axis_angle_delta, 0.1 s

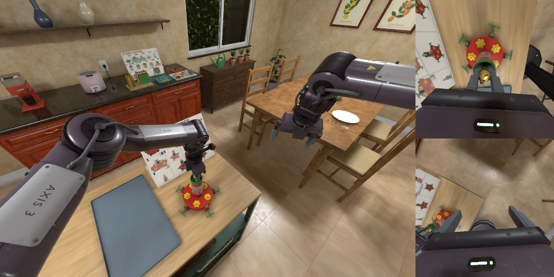R 549 -342 413, 27 -12 -96, -39 -92 0, 110. L 573 16 192, 0 0 -100, -91 -41 0, 25. Base. Camera 141 -8 804, 75 -5 -66, -7 -100 0

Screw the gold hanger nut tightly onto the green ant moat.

right position: 0.0 0.0 0.0
left position: 0.0 0.0 -0.3; rotation: 0.00 0.00 -1.00 27.5; gripper: 1.9
